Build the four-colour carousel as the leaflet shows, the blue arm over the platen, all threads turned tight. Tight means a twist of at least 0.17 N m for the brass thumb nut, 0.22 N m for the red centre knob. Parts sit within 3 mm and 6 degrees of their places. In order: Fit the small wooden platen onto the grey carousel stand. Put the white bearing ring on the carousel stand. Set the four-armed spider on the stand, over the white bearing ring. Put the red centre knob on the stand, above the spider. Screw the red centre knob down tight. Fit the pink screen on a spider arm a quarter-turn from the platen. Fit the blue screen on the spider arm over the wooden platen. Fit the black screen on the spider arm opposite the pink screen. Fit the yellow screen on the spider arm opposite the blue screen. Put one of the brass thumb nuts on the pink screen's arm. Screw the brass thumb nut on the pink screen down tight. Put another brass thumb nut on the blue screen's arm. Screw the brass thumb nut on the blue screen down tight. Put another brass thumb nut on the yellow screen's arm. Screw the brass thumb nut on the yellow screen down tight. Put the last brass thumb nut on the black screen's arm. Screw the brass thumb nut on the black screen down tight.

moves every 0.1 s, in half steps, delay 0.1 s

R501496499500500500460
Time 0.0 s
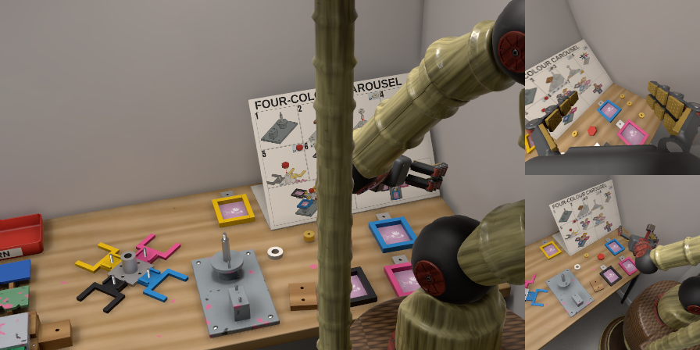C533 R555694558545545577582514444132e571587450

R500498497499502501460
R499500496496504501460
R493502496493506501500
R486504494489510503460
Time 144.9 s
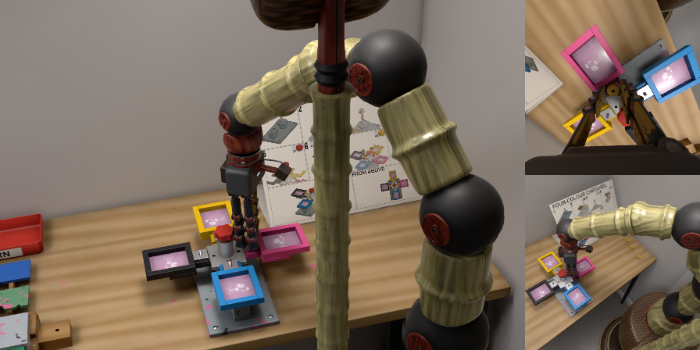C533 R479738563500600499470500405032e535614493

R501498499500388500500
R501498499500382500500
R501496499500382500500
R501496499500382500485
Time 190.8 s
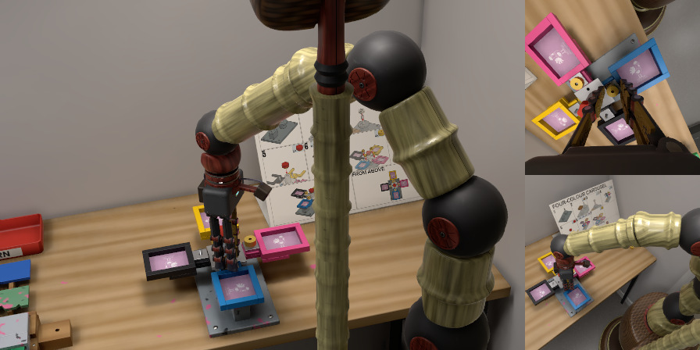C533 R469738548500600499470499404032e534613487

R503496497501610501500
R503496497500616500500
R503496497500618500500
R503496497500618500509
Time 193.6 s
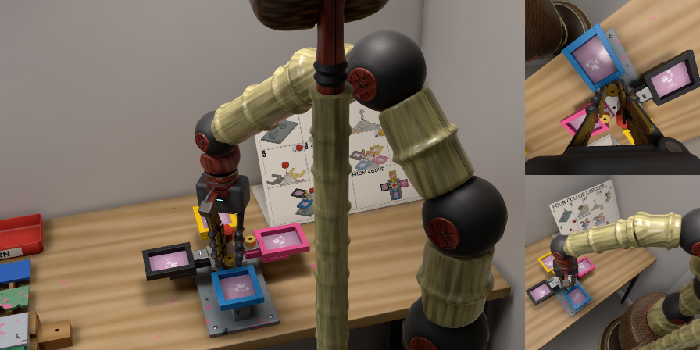C533 R469738547501600500405501532023e534612487

R504496499500466500500
R503496497500460500500
R503496497500458500500
R501496499500454500500
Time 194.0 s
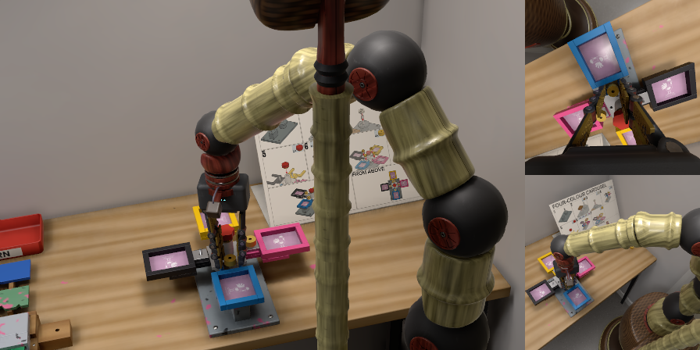C533 R469738547501600500400501509031e534612487

R501498499500428500500
R501498499500400500500
R503496500500386500500
R503496500500382500486
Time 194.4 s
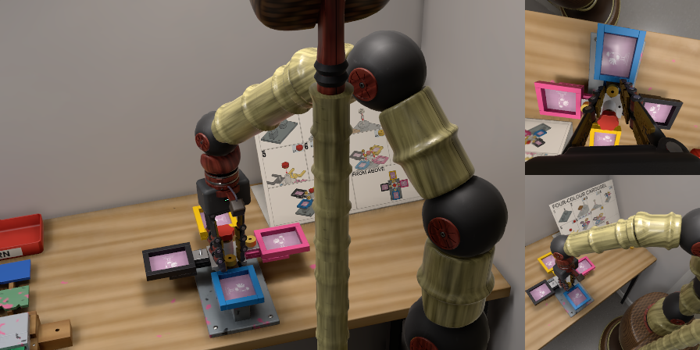C533 R469738547501600500413500450031e534613487

R501496499500382500500
R501496499500400500500
R503496497500482500500
R503498497500570500500
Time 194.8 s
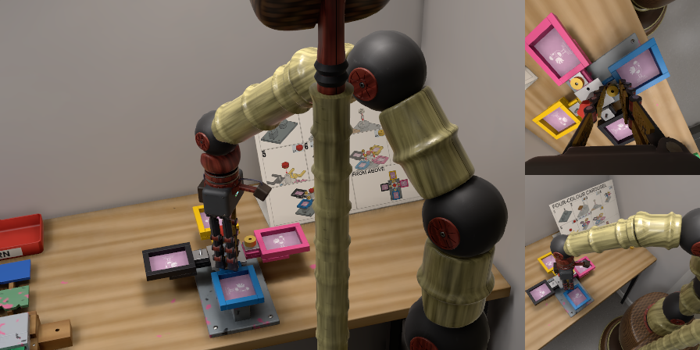C533 R469738548501600500470500405025e534612487

R503498497500610500500
R503498497501612501500
R503498497501584501493
R503496497500556500504
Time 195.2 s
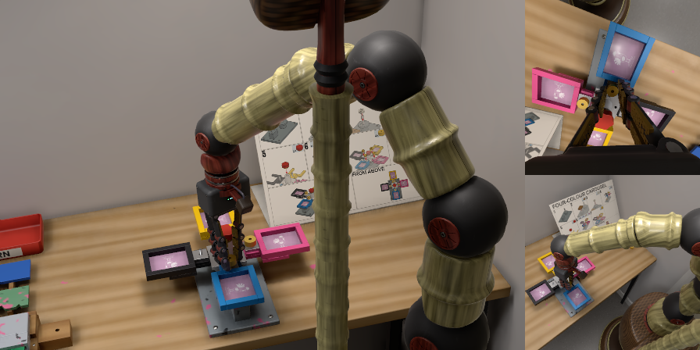C533 R469738547500600500413500451023e534612487

R503496500500542500500
R503496500500538500500
R503496500500538500500
R503496500500544500510
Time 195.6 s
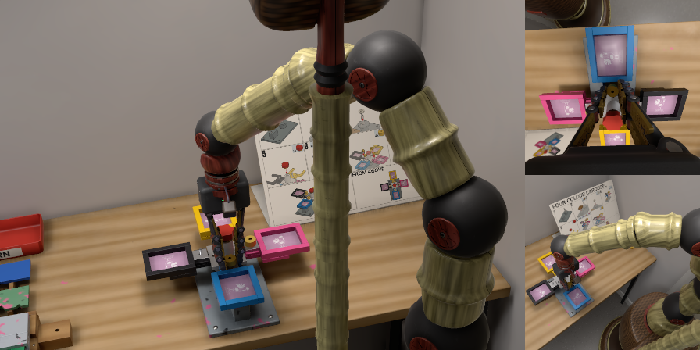C533 R469738547500600500402500481023e534612487

R501496499500572500509
R501496499500584500500
R503496497500516500500
R503496497501430501500
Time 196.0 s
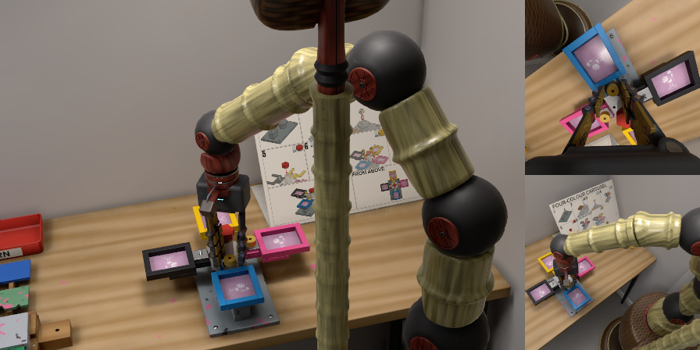C533 R469738548501600499404501527033e534613487

R501496499501390501500
R501498499500382500500
R501498499500382500500
R503498500500384500486
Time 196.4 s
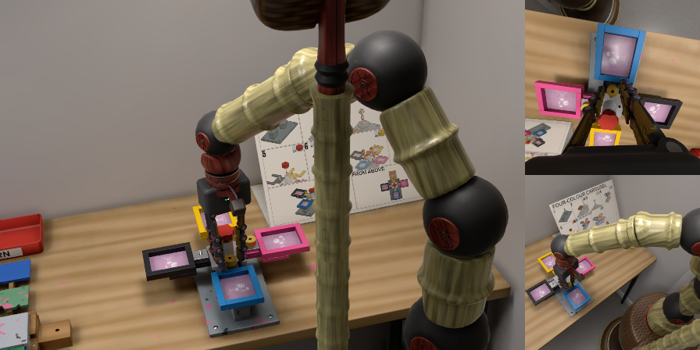C533 R469738547500600500414500450032e534612487

R504496499500384500500
R503496497500398500500
R503496497500480500500
R503496497500570500500
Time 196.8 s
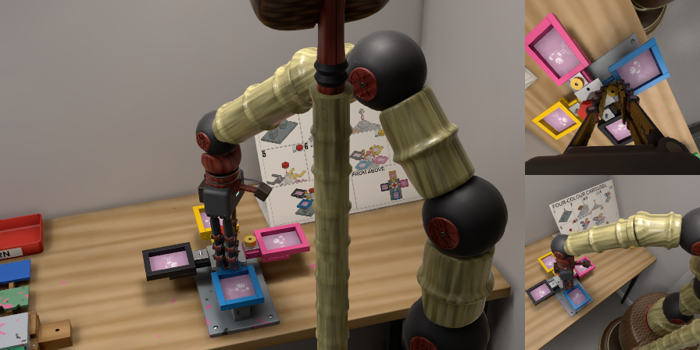C533 R469738548500600500470500404023e534612487

R503496497500610500494
R503496497500612500500
R503496497500584500500
R503496497500556500500
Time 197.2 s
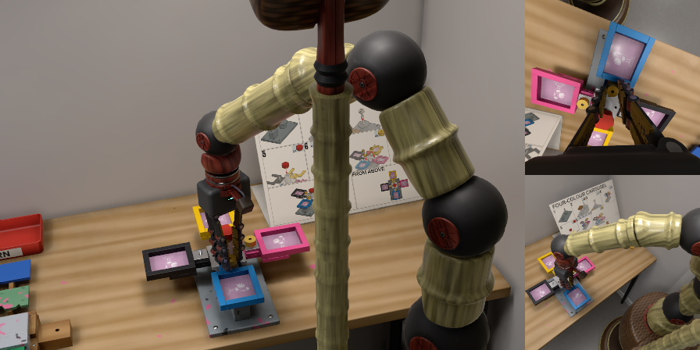C533 R469738547500600500413500451023e534612487

R503496497500542500500
R503496497500538500500
R503496497500538500500
R503496497500544500510
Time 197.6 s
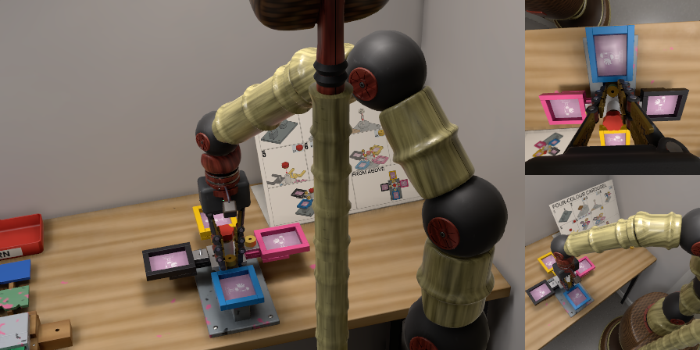C533 R469738547500600500402500481023e534612487

R501496499500572500509
R501496499500584500500
R503496497500516500500
R503496497500430500500
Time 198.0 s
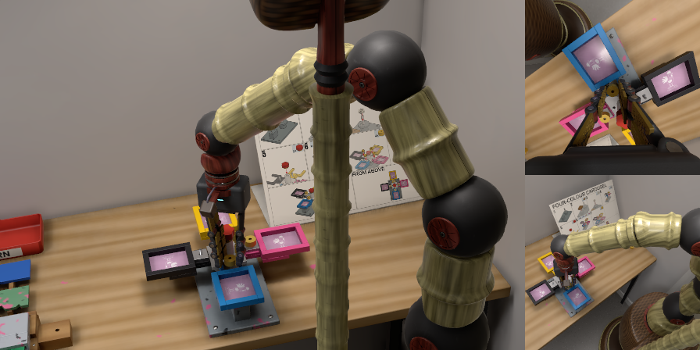C533 R469738547500600500404500527029e534612487

R501496499500390500500
R503496500500384500500
R503496500500382500500
R503496500501382501486
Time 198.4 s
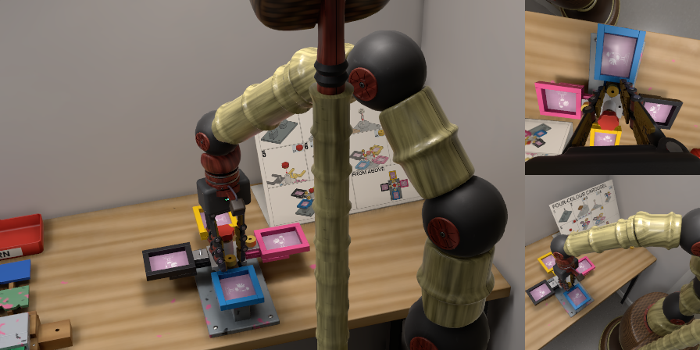C533 R469738547501600499413500450032e534612487

R501496499501382501500
R501498499500392500500
R501498499500432500500
R503498497500476500500
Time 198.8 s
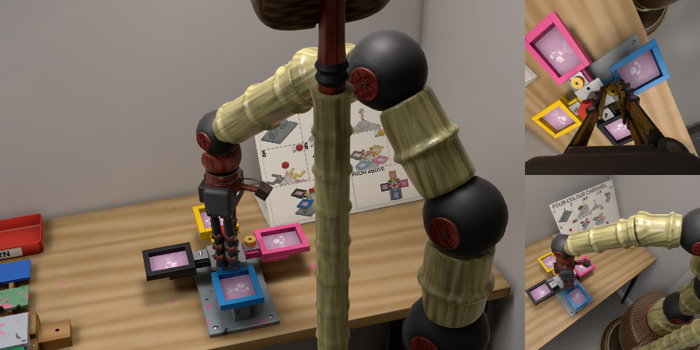C533 R469738548500600500477500403023e534612487

R503498497500496500494
hold
hold
R503498497500550500500
R503498497500600500500
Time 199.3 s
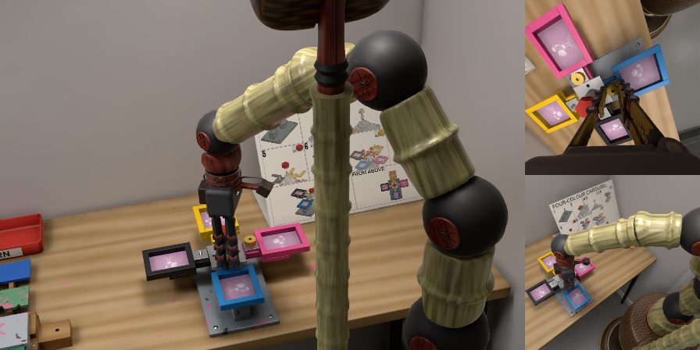C533 R469738548500600500477500403023e534612487

R503498497500616500500
R503498497500616500500
R501498496500618500500
R501498496500618500510
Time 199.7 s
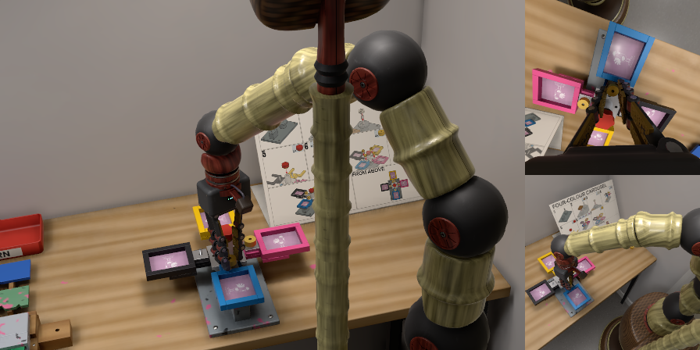C533 R469738548500600500411500455023e534612487

R503498497500618500509
R503498497500606500500
R503498497500552500500
R501496499500492500500
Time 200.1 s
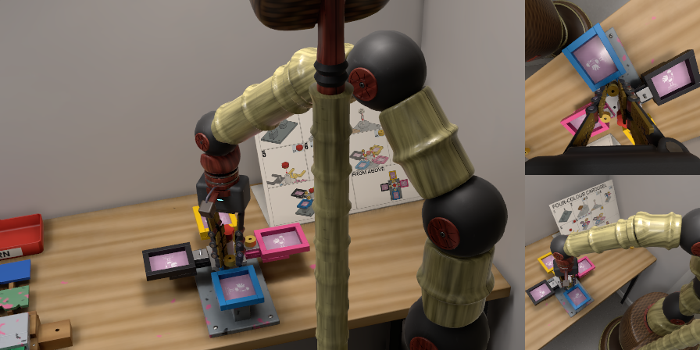C533 R469738547501600500405501532026e534612487

R501494499500466500500
R501496499500460500500
R501496499501460501500
R501496499500456503500
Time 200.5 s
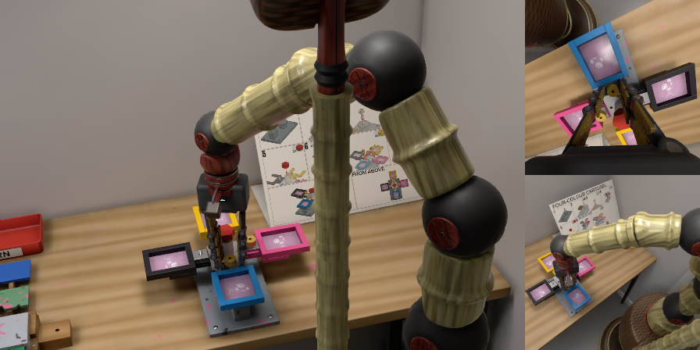C533 R469738547501600500400501509032e534612487

R504496499500428500500
R503498500500398500500
R501498499500386500500
R501496499500384500486
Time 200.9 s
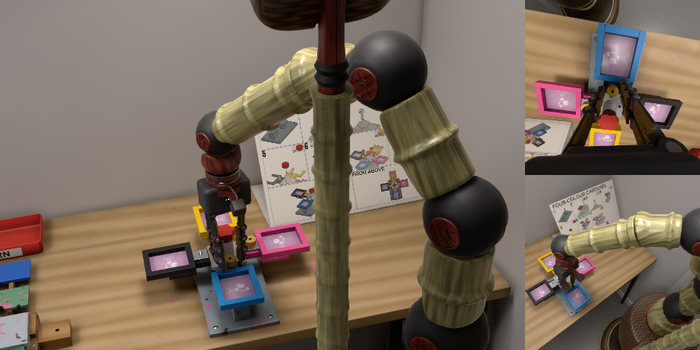C533 R469738548500600500414500450032e534612487

R501496499500382500500
R503496500500394500500
R504496499500448500500
R503496497500508500500
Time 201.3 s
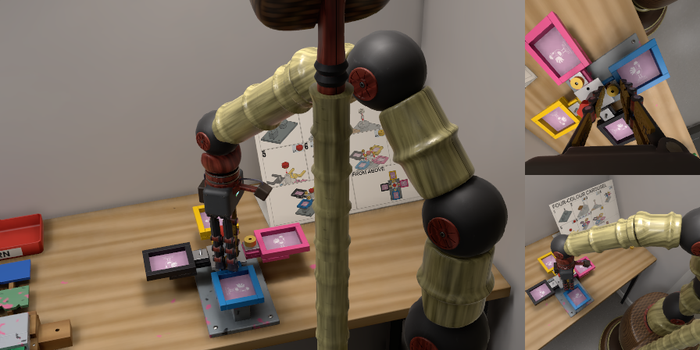C533 R469738548500600499475500403031e534612487

R501496499500534500500
R501498499500540500500
R503498497500540500500
R503498497500544500494
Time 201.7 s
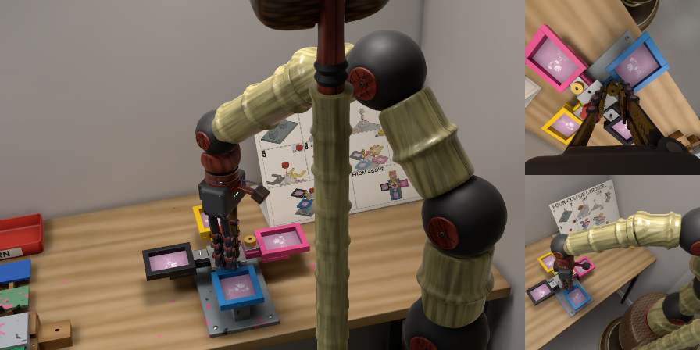C533 R469738548500600500452500412023e534612487

R503498497500572500500
R501498496500602500500
R501498496500614500500
R501496496500610500510
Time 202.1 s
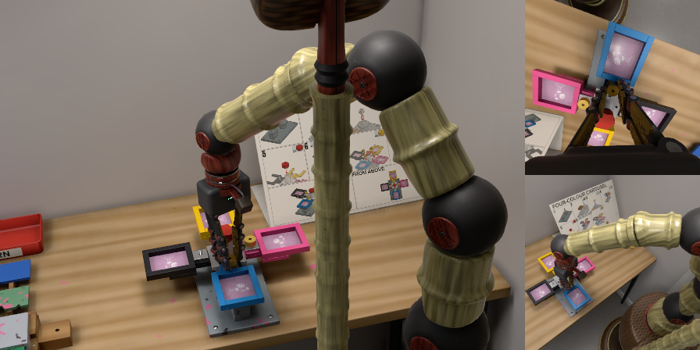C533 R469738548500600500410500455023e534612487

R501496496500584500509
R501496496500556500500
R501496499500542500500
R503496500500538500500
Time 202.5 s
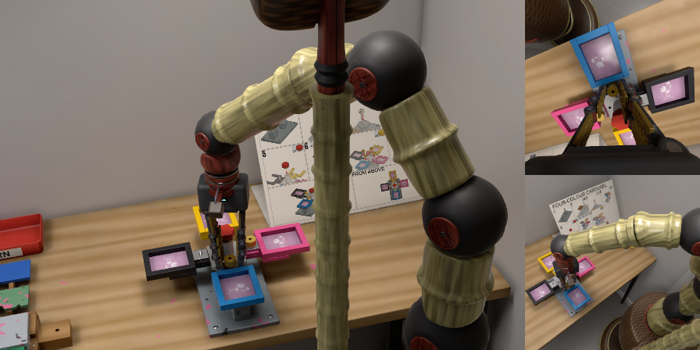C533 R469738547501600499401501511031e534612487

R503498500501538501500
R501496499501528501500
R503496497500472500500
R503496497500414500500
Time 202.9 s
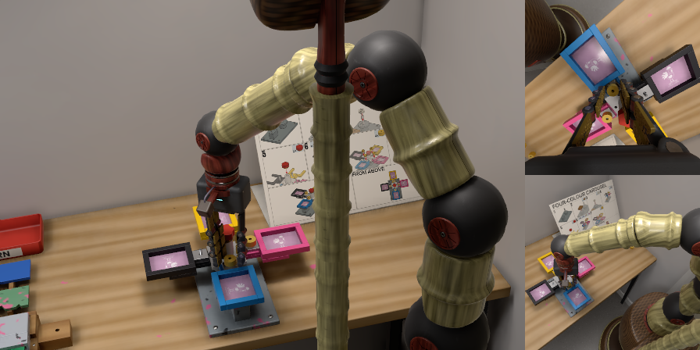C533 R469738547500600500405500531032e534612487

R501498499500388500500
R501496499500382500500
R503496500500382500500
R503496500500382500486
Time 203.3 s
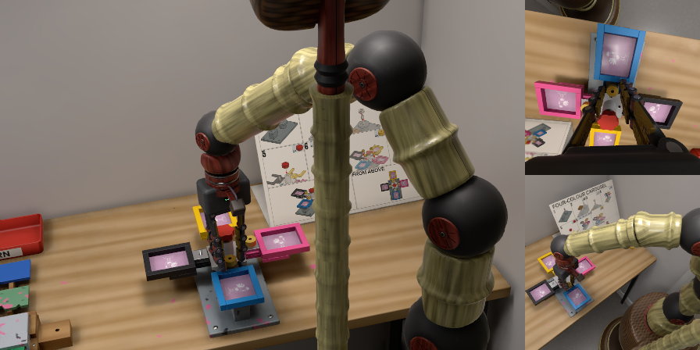C533 R469738547500600500413500450032e534612487

R501498499500382500500
R501498499500400500500
R503496497500482500500
R503496497500564500500
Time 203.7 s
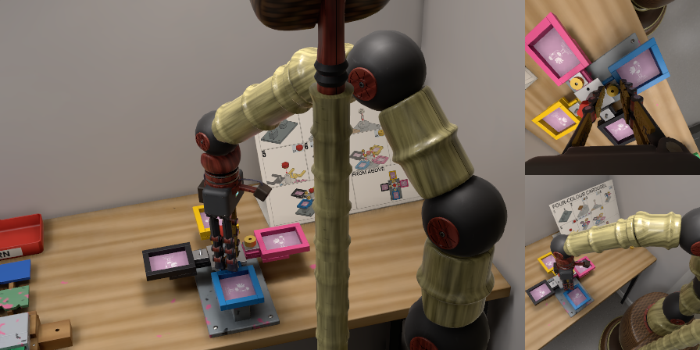C533 R469738548500600499470500405031e534612487

R503496497500576500500
R501496499500554500500
R501496499501542501500
R503496497501540501493
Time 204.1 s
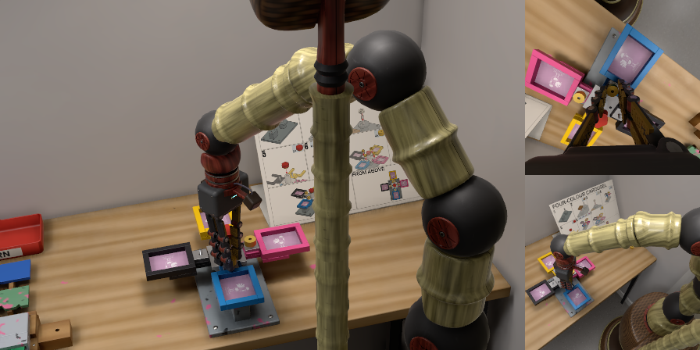C533 R469738547500600499429500429023e534612487

R503496497500538500504
R503496497500544500500
R501496499500572500500
R501496499500600500510
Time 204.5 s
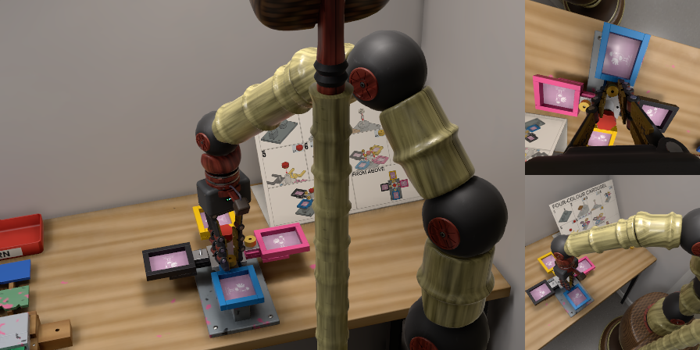C533 R469738547500600500409500458023e534612487

R501496499500614500509
R503496497500602500500
R503496497500520500500
R501496499500430500500
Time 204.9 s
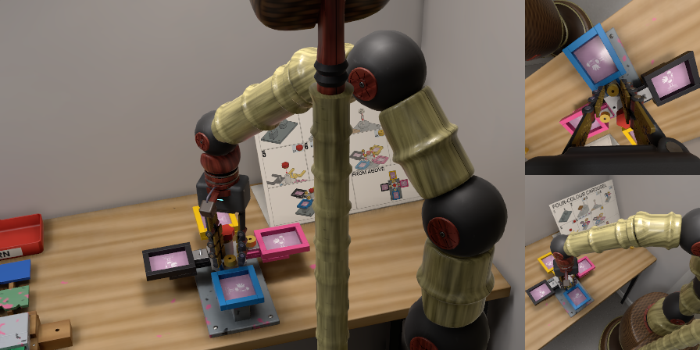C533 R469738547501600500404501528032e534612487

R503498500500390500500
R503498500500382500500
R504496499500382500500
R503496497500382500486
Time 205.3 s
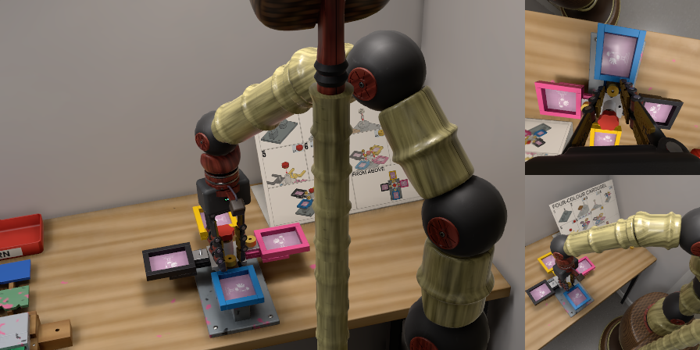C533 R469738548501600500413501450032e534612487

R501496499499382501500
R501498499499400501500
R501498499501482501500
R501496499503570500500
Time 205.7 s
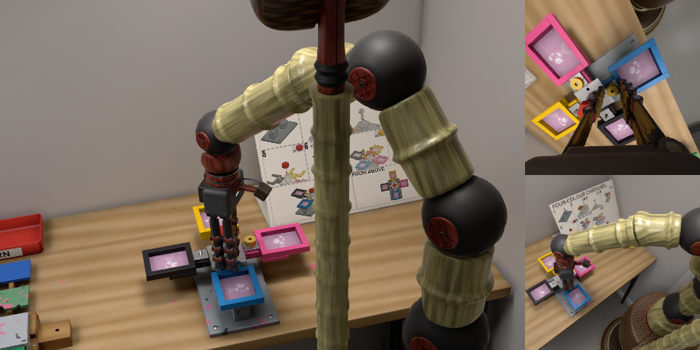C533 R469738548500600499470499405030e534612487

R503496497500610500500
R503496497500616500500
R503496497500616500500
R503496497500612500509
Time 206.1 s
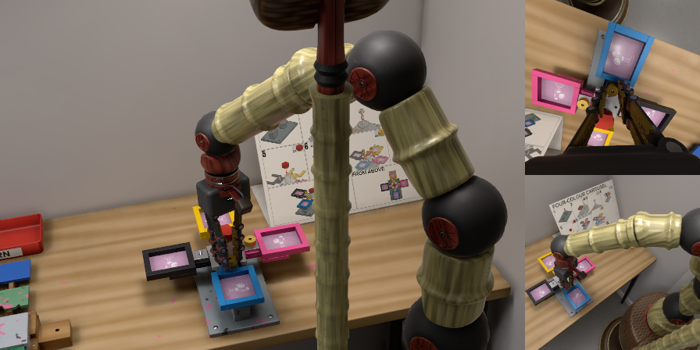C533 R469738547501600500411500455023e534612487

R503496497500586500500
R503496497500556500500
R503496497500542500500
R501496499500538500500
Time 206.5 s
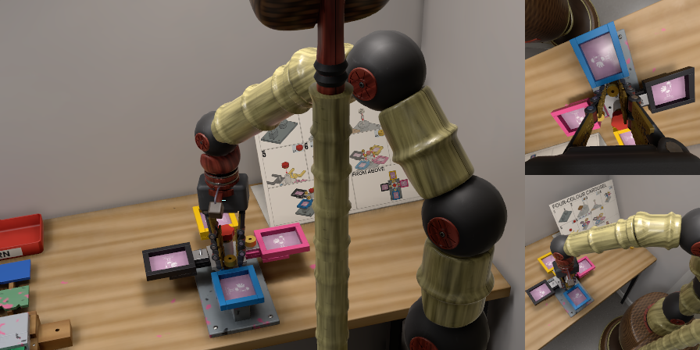C533 R469738547501600500401501512029e534612487

R501496499500538500500
R501496499501526501500
R501496499501472501500
R504496499500414500500
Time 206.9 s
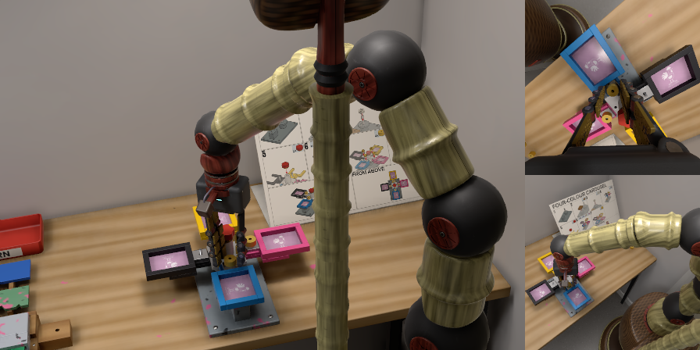C533 R469738547500600500405500530032e534612487

R504498499500388500500
R501498499500382500500
R501496499500382500500
R501496499500382500486
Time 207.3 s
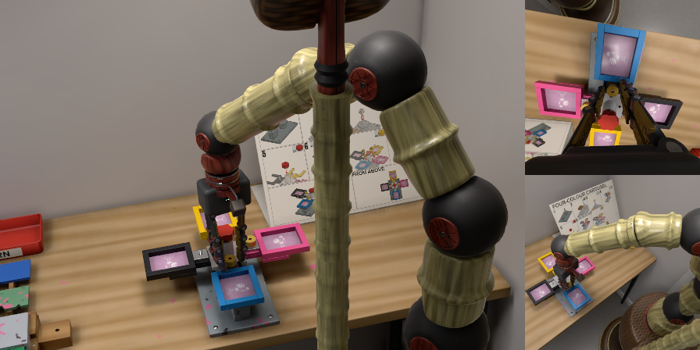C533 R469738547500600500414500450032e534612487

R503496500500384500500
R503496500500400500500
R503496497500482500500
R503498497500570500500
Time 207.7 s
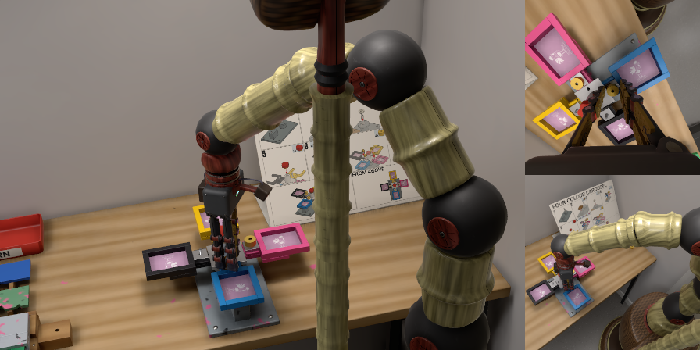C533 R469738548500600500470500405030e534612487

R503498497500608500500
R501498496500616500500
R501498496500618500500
R501496496500618500509
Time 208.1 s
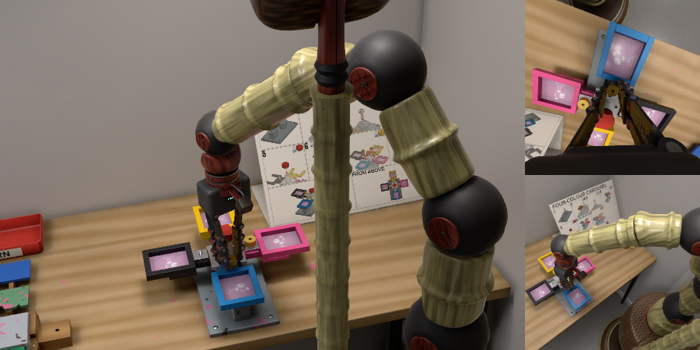C533 R469738548500600500411500455023e534612487

R503496497500618500500
R501496499500602500500
R501496499500518500500
R501498499501430501500
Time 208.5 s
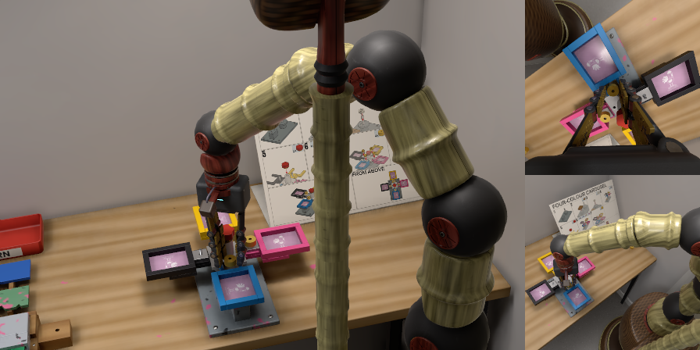C533 R469738547501600500404501528031e534612487

R501498499501390501500
R504496499500382500500
R504496499500382500500
R501496499500384500486
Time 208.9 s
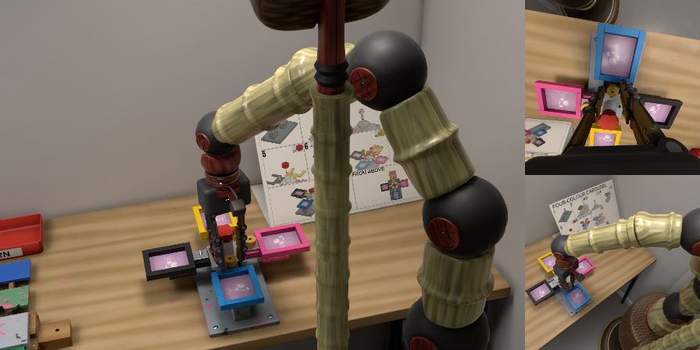C533 R469738547500600500414500450032e534612487

R501496499500384500500
R501496499500390500500
R503498500500432500500
R503498500500476500500
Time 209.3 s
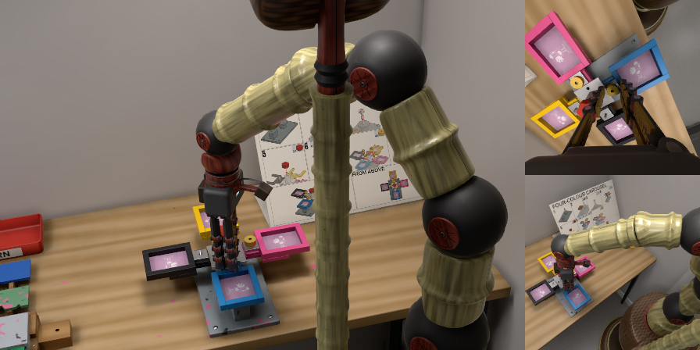C533 R469738548500600500477500403030e534612487

R503496497
hold
hold
R503496497500500500494
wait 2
R503496497500550500500
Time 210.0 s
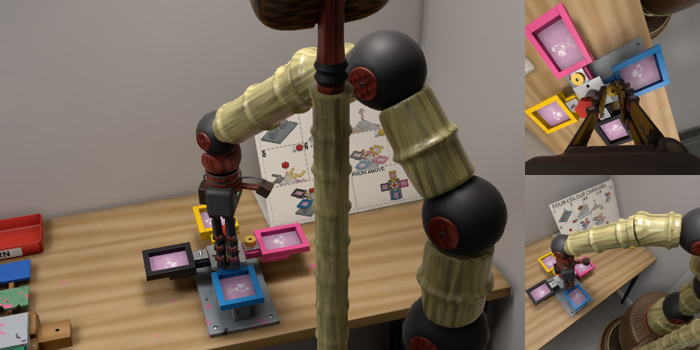C533 R469738548500600500482500402023e534612487

R503496497500600500500
R503496497500616500500
R503496497500612500500
R503496497500584500500
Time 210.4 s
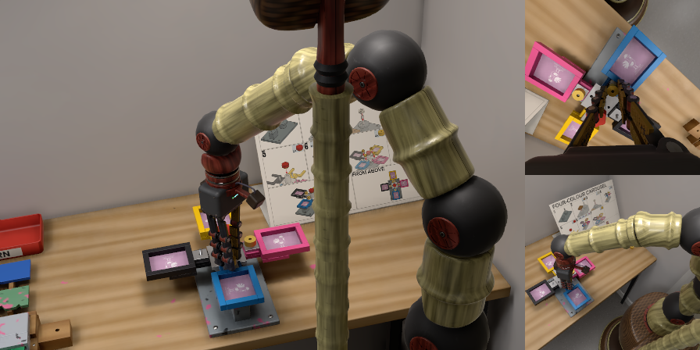C533 R469738548500600500430500428023e534612487

R503496497500554500500
R501496499500542500500
R501496499500540500500
R501496499500538500500
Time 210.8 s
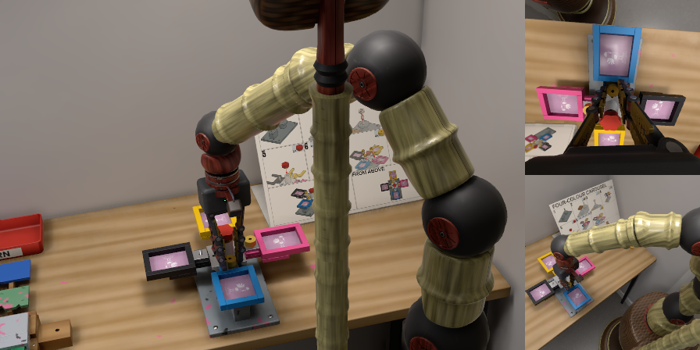C533 R469738547500600500404500471023e534612487

R501496499500544500510
R501496499500572500509
R501496499500584500500
R503496497501514501500
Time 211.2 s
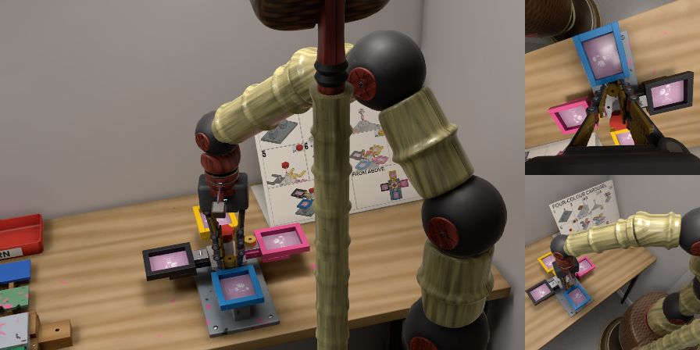C533 R469738547501600499401501511023e534612487

R503496497501430501500
R503496497500390500500
R501496499500384500500
R503496500500382500500
